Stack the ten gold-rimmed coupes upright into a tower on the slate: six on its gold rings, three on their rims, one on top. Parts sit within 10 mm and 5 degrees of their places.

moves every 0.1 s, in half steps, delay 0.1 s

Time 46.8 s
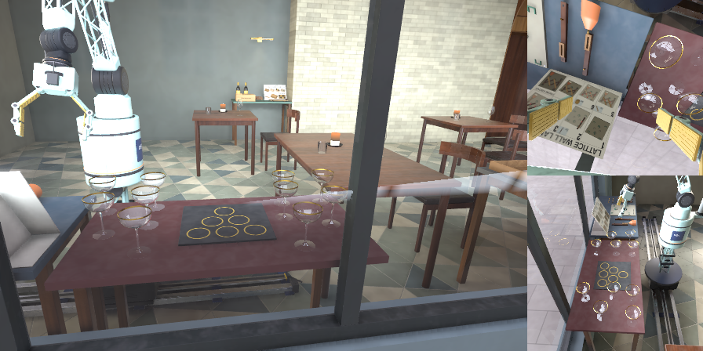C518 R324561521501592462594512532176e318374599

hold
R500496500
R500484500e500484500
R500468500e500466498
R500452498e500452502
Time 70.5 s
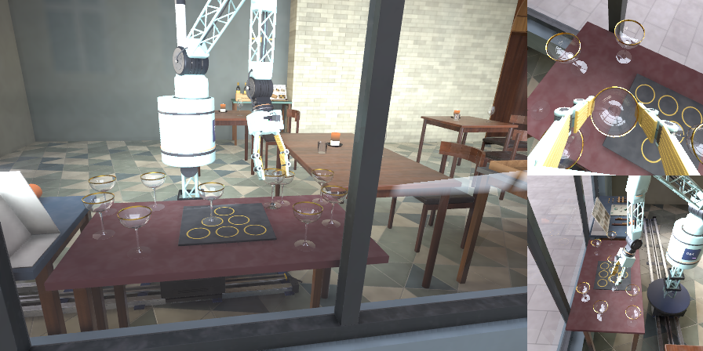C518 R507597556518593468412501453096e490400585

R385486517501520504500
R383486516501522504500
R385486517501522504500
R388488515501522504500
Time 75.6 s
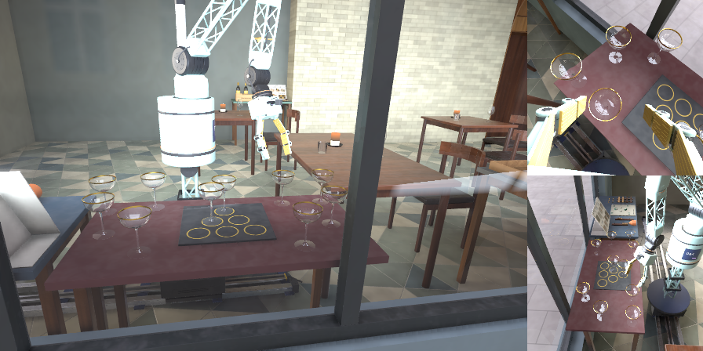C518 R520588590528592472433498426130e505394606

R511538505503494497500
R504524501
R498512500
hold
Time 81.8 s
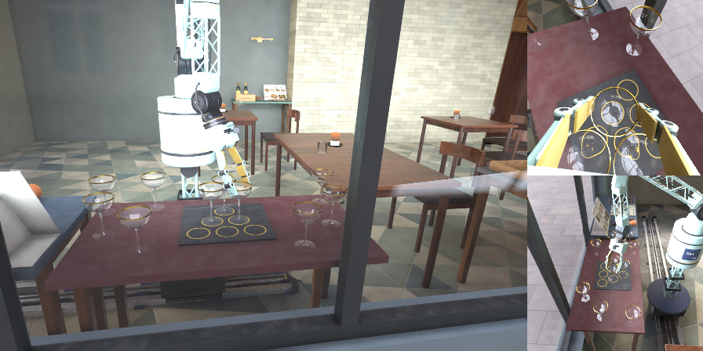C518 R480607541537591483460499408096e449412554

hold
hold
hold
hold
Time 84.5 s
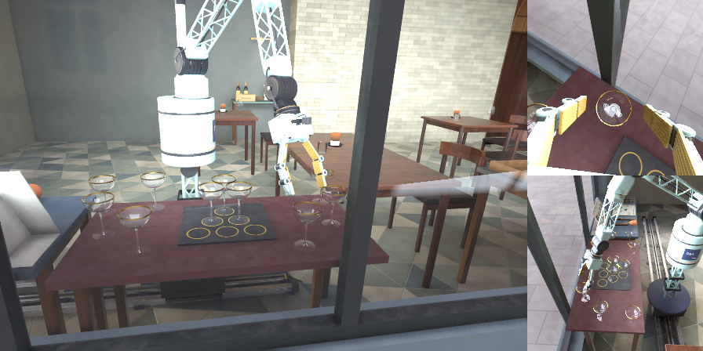C518 R538592501527589463419500442130e486410574

R498512500
hold
hold
hold
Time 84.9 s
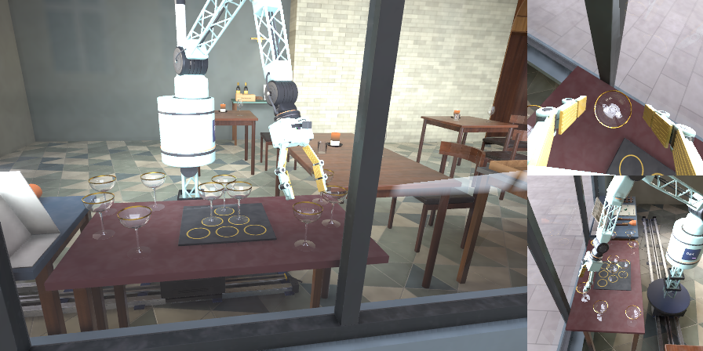C518 R538595500526589462418500443130e487413573

R502512498
R505526495
R508544492
R507554489
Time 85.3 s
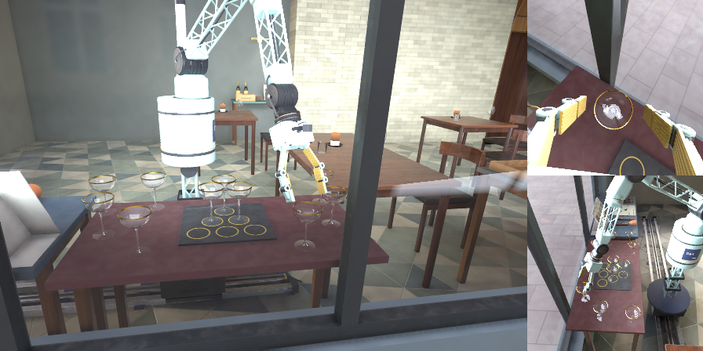C518 R538598500526589462418500443130e488415572

R507552489498500498500
R506542491
R503528497
R502518498
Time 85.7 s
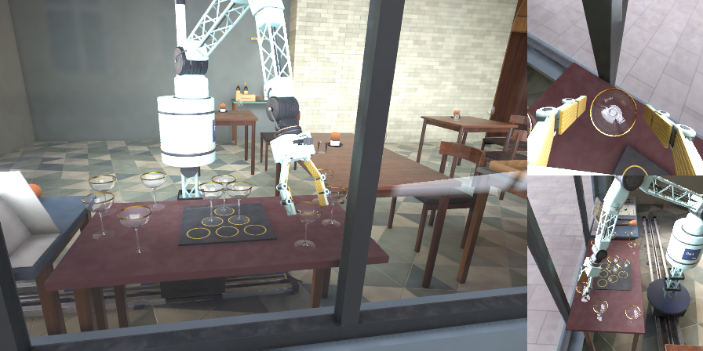C518 R540608498527588462418500443130e491425568

R500508498
hold
hold
R500500500
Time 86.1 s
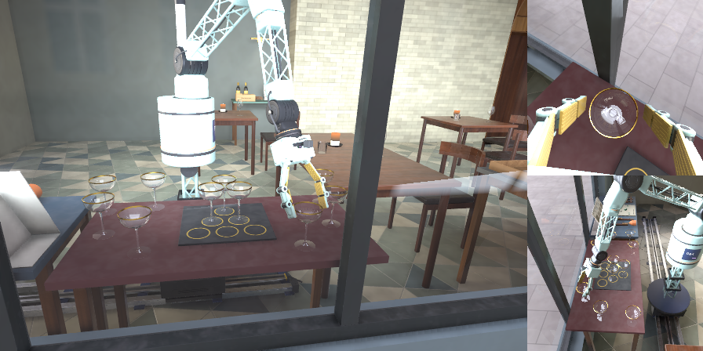C518 R540609497527588462418500443130e491426567

R500500500500500500460
R500500500500500500460
R500500500500500500460
R500500500500500500470
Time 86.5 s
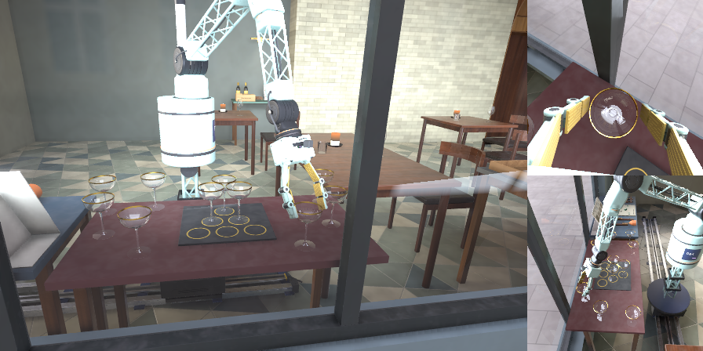C518 R540609497527588462418500443110e491426567

R500500500
hold
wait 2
R500490500
R496478499500502500500
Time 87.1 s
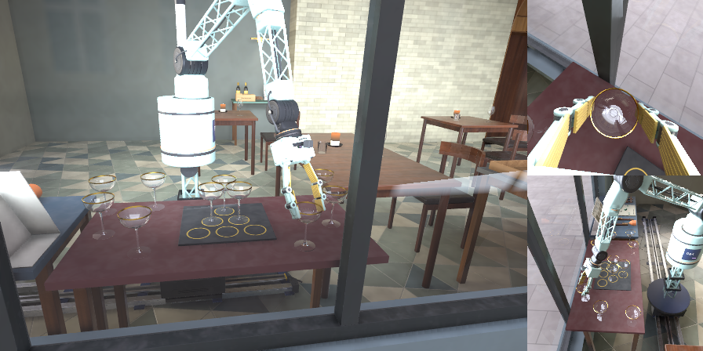C518 R540609497527588462418500443097e491426567

R482462500500504500500
R463452502502506502500
R436456502500510500500
R412468500500514500500
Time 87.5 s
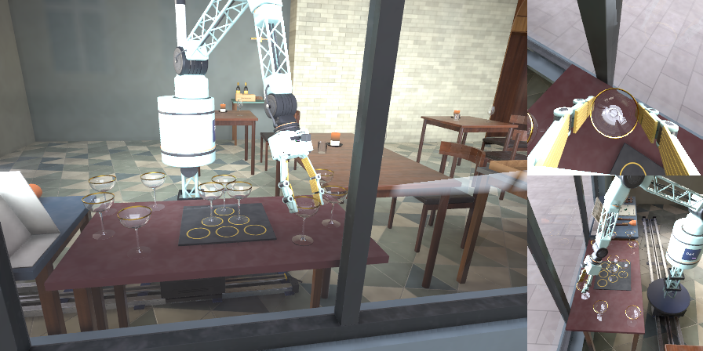C518 R535601498526588460416500445097e486417569

R395486501500516500500
R389494501502518502500
R389496501502520502500
R387496501501520504500
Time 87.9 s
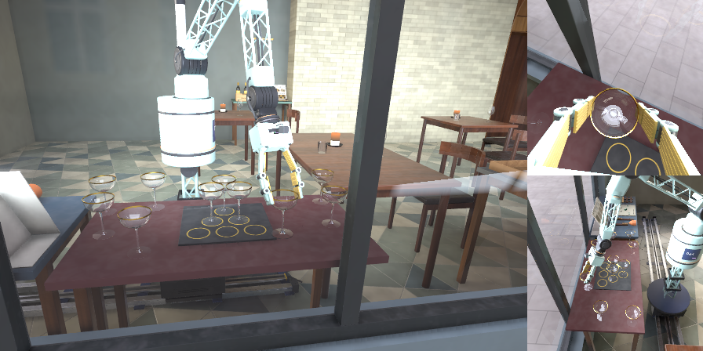C518 R514598498522588458411501455097e475412566

R387494501501520504500
R387496503502520502500
R388498507502522502500
R394502517502520502500
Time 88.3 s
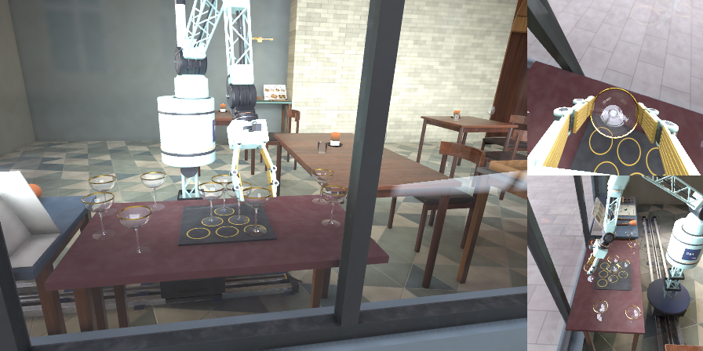C518 R494597499517588456406501466097e466409563

R408508534501516504500
R427514549499512504500
R453518555499510504500
R472518551
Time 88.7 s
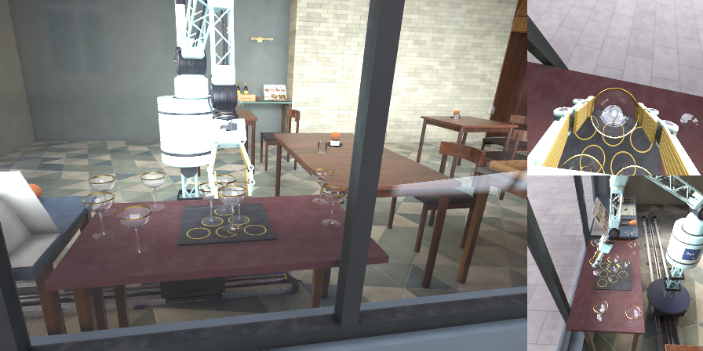C518 R475599505513588454403501476097e458408561

R485514538
R493508523
R497504512
hold
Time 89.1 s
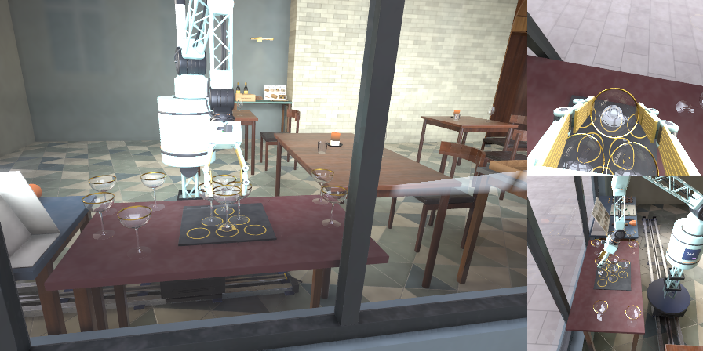C518 R471602513510588454402500479097e459410560

hold
hold
R500504502
R501510506
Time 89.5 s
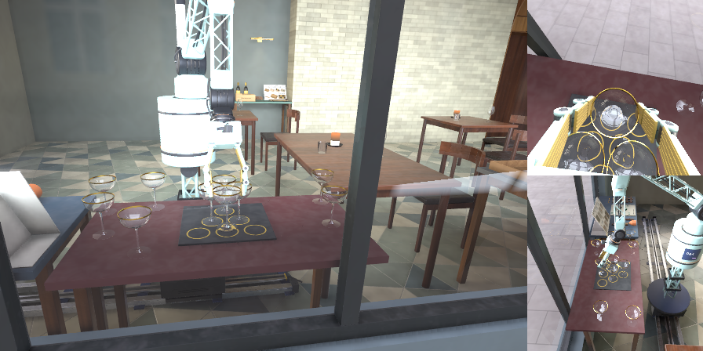C518 R471602513510588454402500479097e459410560

R500516510
R499518514
R499518512
R500516508
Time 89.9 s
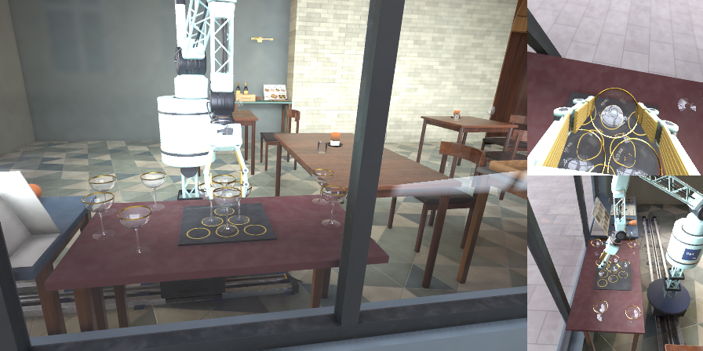C518 R471605515510588454402500479097e461413558

R500512502
hold
R500502500
hold
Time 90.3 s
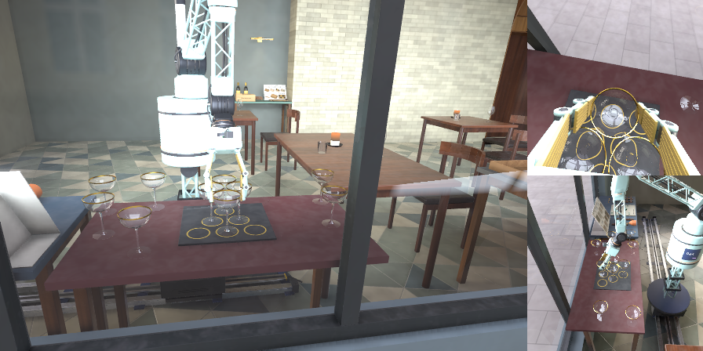C518 R471607516510588454402500479097e461415557

hold
hold
R500500500500500500533
hold
hold
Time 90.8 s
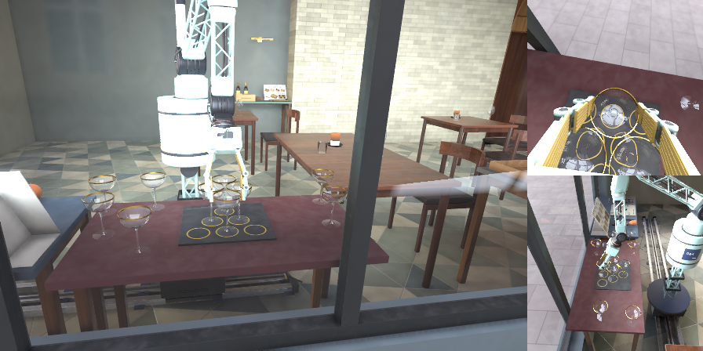C518 R471608516510588454402500479103e461415557

hold
hold
hold
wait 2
R500486500
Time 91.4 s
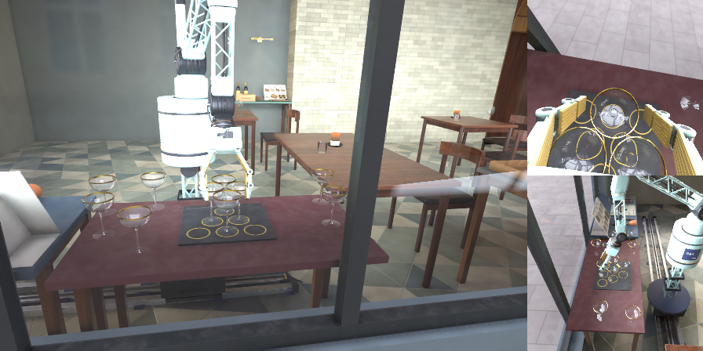C518 R471608516510588454402500479130e461415557

R506468501500498500500
R521444507500496500500
R542432514500492500500
R569438520502486500500
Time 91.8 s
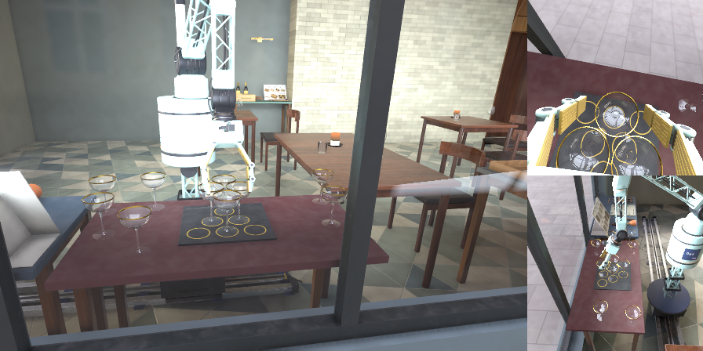C518 R475598517511588454403500476130e462406564

R591452525502482500500
R607470527500478500500
R610482531500478500500
R610488531500478498500
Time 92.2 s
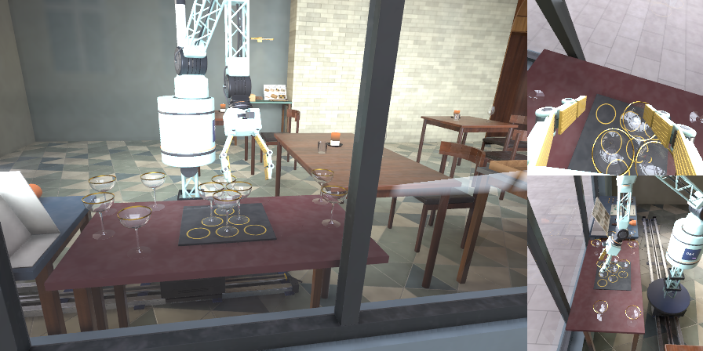C518 R495590523517588456407499463130e473399574

R612490530500478498500
R612490530500476498500
R612490532500476498500
R612490530501478496500
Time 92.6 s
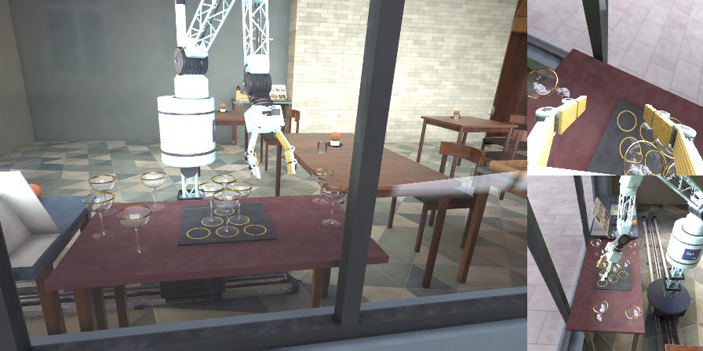C518 R515589528522588459413498451130e482398581

R610490531501478496500
R610490529501478496500
R610492531503478497500
R612494530502480498500
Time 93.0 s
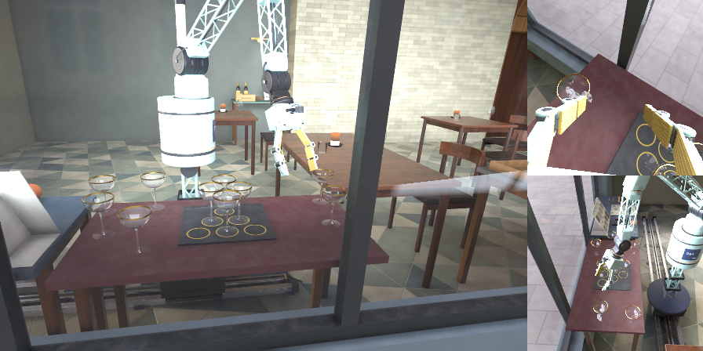C518 R540586536528589463422499437130e494398591

R610496529500482498500
R606506529499482496500
R595518526501484496500
R570534518501488496500
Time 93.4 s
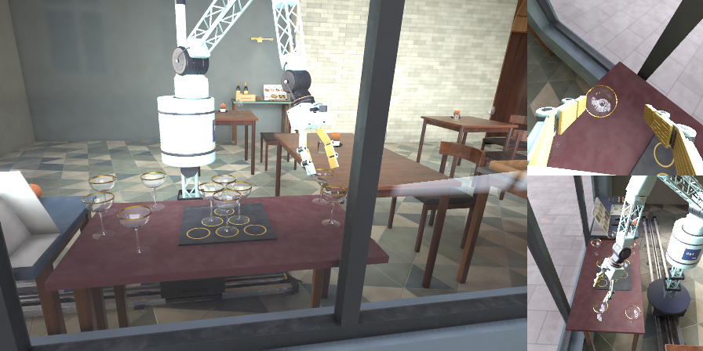C518 R562587541532589467430499428130e504402597

R544542512501492496500
R521538505499494496500
R508526500
R500512500
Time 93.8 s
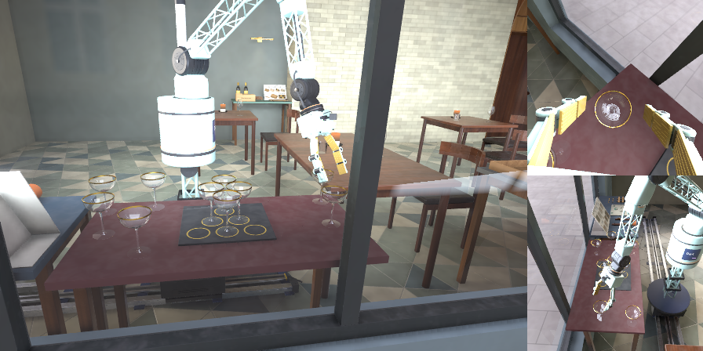C518 R568594543534589469433499426130e509408597

R498504500
hold
hold
R502512498
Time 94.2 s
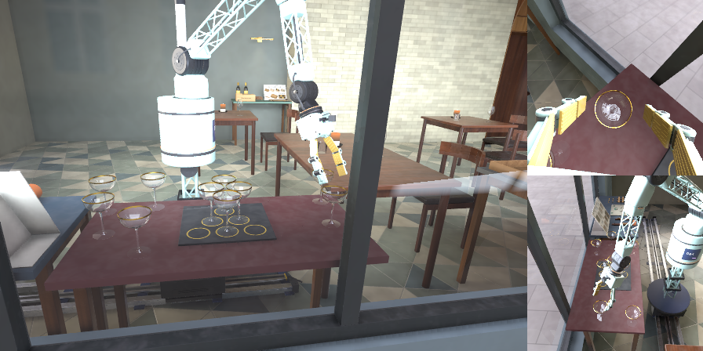C518 R568595543535588468433500426130e510409596

R505526497
R508544494
R510554492
R510550490
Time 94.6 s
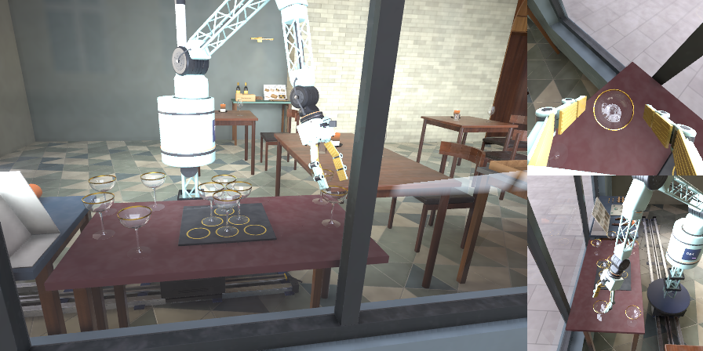C518 R569601542535588469433500426130e511413594

R508542494
R505526495
R503518497
hold
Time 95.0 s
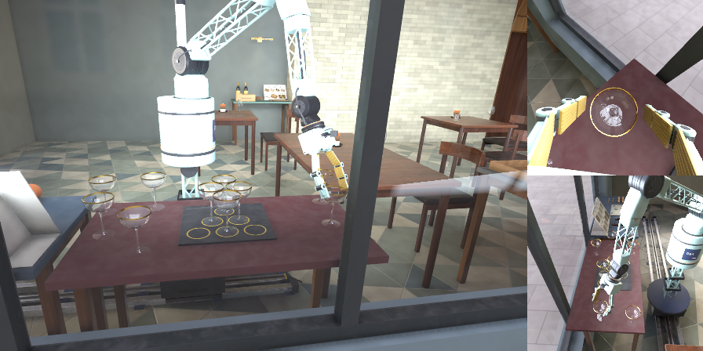C518 R571609541535588469433500426130e515421591

hold
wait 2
R500500500500500500460
R500500500500500500460
R500500500500500500460
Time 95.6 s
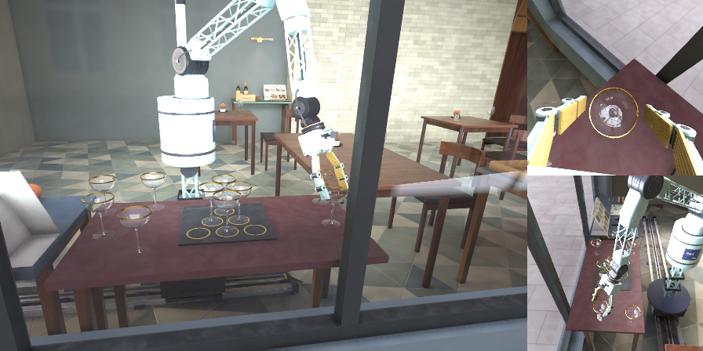C518 R571610541535588469433500426130e515422591

R500500500500500500460
hold
hold
hold
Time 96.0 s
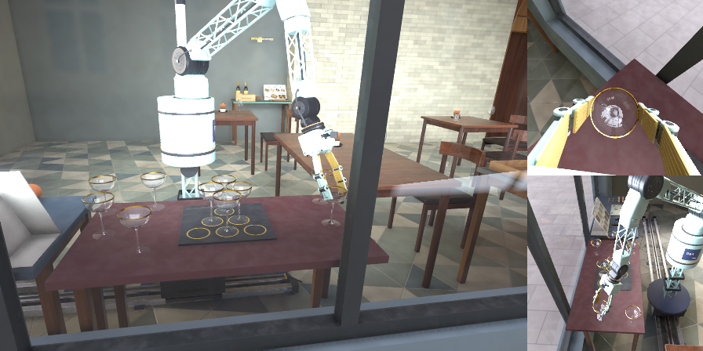C518 R571609541535588469433500426098e515422591

hold
R500490500
R496478499500498500500
R483462494500494500500
R467452484500492500500
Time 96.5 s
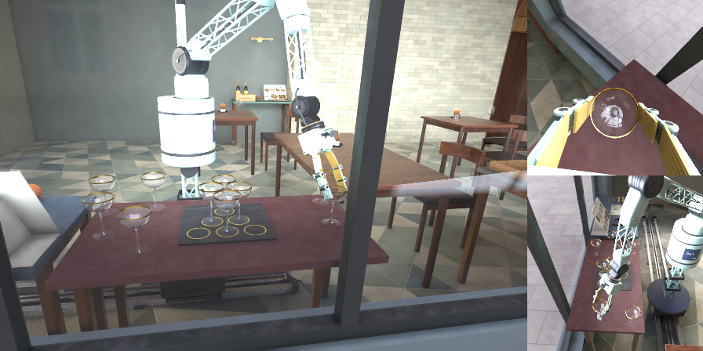C518 R570607540535588469434500425097e513419591

R443456472502492500500
R420468463502490500500
R406484456502488500500
R400492454502486498500
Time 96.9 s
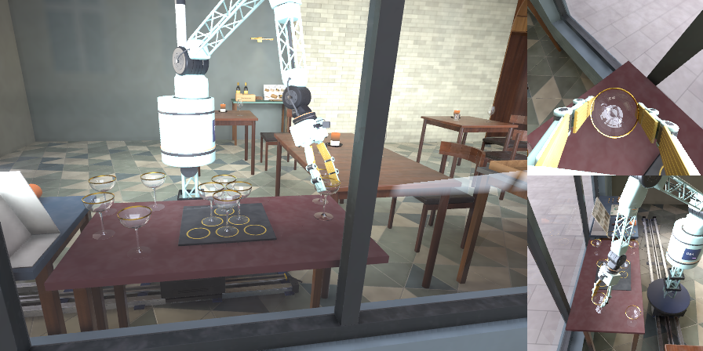C518 R557599535537588471439499421097e500411584

R398496454502484500500
R398496454502482500500
R398496454500482502500
R399496456500484500500
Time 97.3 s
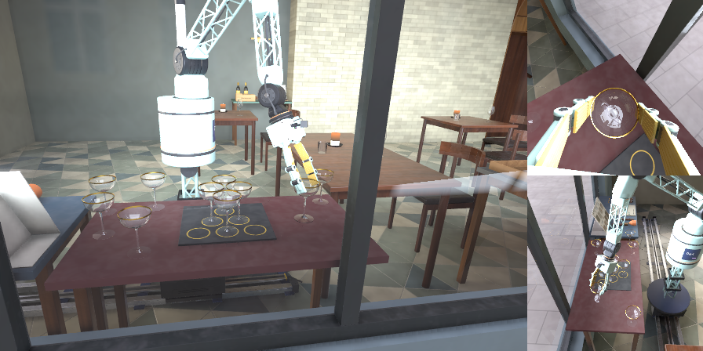C518 R539598526540588475448500415097e486410574

R398498460500486500500
R397504468502486500500
R400508481502488502500
R407514495502492502500
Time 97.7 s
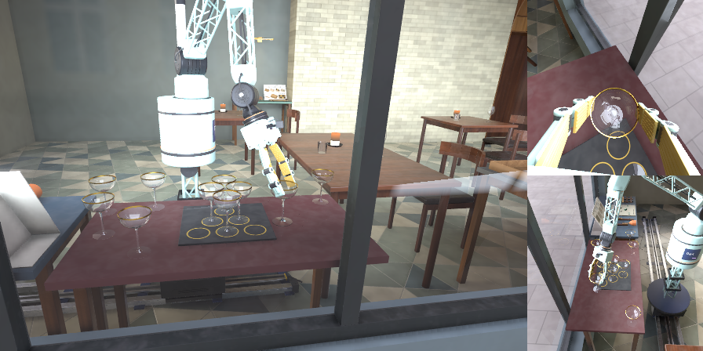C518 R516598518543588481459500409097e464410562

R423516507500494502500
R440516511
R460514511
R478508507
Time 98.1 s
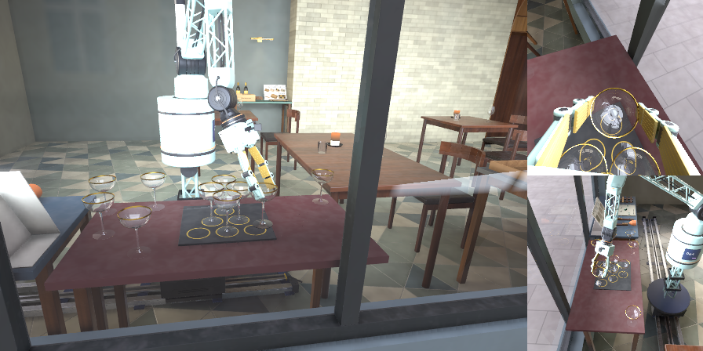C518 R501601519544588482462500407097e455412557

R489504504
hold
hold
hold
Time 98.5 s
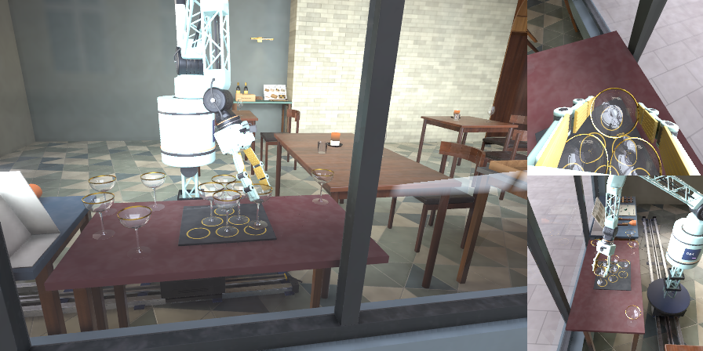C518 R499602520543588482462500407097e454412557

R500504500500498500500
R498510502
R493516505
R490518506
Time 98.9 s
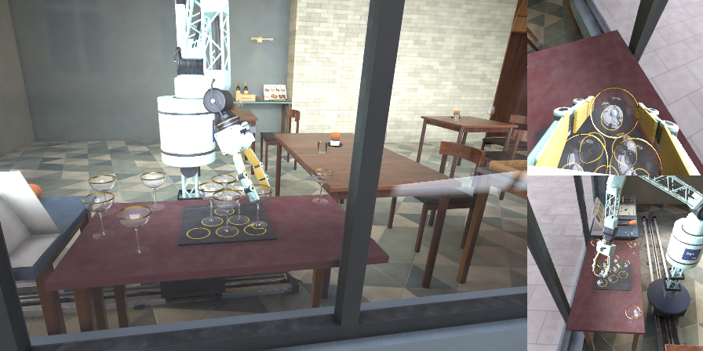C518 R499603520543588483463500407097e454413556

R491516504
R495516503
R498510502
R500506502
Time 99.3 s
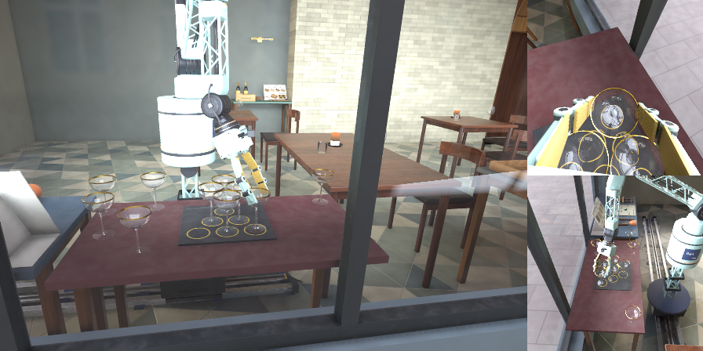C518 R497607521544588483463500407097e454416554

R500502500
hold
hold
hold
